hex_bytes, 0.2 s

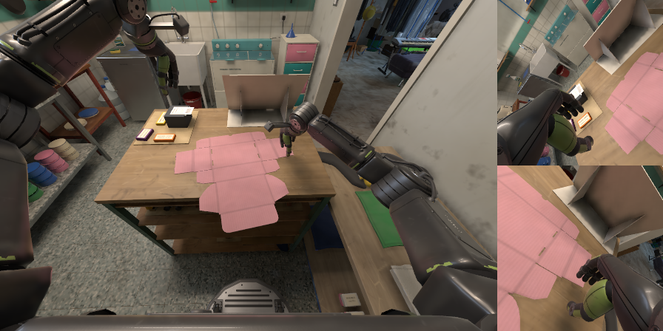R 157 473 517, 11 99 -9, -12 10 99, 47, tips 15 16 124, 21 78 126, 4 78 125, -12 78 122, -27 83 109. L -247 224 528, -16 99 -7, -5 -8 -100, 47, tips 15 -16 124, 21 -78 126, 4 -78 125, -12 -78 122, -27 -83 110. Base. Head 0 48. Camera 564, 0 75 67, 100 0 0

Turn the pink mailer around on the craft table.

80580E870800800800A728008388008007F88008007FF8018007FF8018037C580778D67B92F7EA786835A5F7FF7D28018008088008008018018008018017F982B7F6800800800800800
